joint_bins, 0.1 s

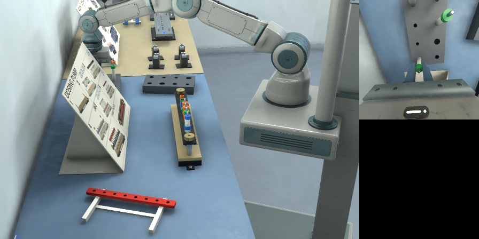R joints 1 64 20 46 -20 72 -100, 754 79 90, 0 -1 -100, -91 -42 0, 17. Torso joints 501. Base. Camera -135 1564 844, 31 -82 -48, -94 -35 -1

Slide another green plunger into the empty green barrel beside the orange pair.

128 126 128 125 129 133 127 0 128 128 128 128
